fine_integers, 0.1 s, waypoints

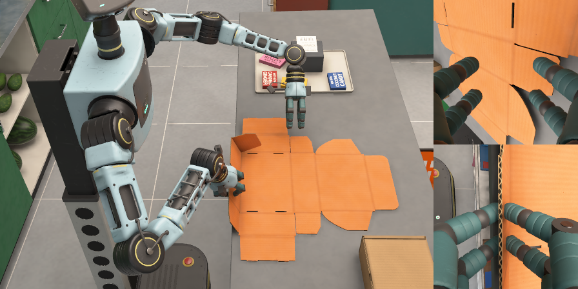R 346 -78 920, 26 39 -88, 96 -1 28, 0, tips 18 -9 128, 19 4 127, -19 5 127, -19 -7 128. L 544 167 950, -1 -68 -73, 0 73 -68, 49, tips 19 33 131, 19 -33 131, -19 -33 131, -19 33 131. Base. Camera 405 -1112 2070, -7 73 -68, 100 4 -5
34635,-7830,91976,-20545,-21478,-7286,0,1849,-866,12806,1857,402,12715,-1857,490,12747,-1857,-749,12798,54362,16726,94954,-140,-29161,11414,4910,1904,3267,13060,1857,-3262,13085,-1857,-3270,13073,-1857,3278,13103,0,0,0

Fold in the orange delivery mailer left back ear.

34606,-7882,92031,-20468,-21333,-7448,0,1855,993,11747,1857,-2331,10715,-1857,-2468,10592,-1857,2442,10404,56926,18128,90157,-203,-29270,11170,4994,1904,3286,13062,1857,-3345,13088,-1857,-3302,13076,-1857,3275,13107,28,-29,2
